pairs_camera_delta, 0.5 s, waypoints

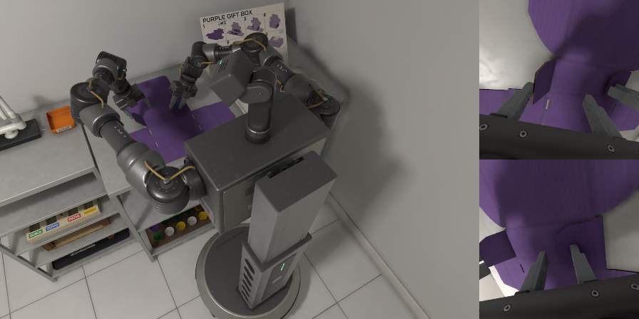R -288 -243 1457, -46 68 57, 75 -5 66, 36. L -426 -209 1372, 20 45 87, 85 -52 7, 79. Base. Camera 1091, 3 -57 -82

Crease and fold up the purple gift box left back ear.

R: position x=-2 y=+3 z=+5 rotation rx=-0.6 ry=-0.3 rz=+0.1 | L: position x=+40 y=-6 z=+32 rotation rx=+6.4 ry=+10.5 rz=-6.7 grip=-45 | base forward=+0 left=+0 turn_left=-0.1
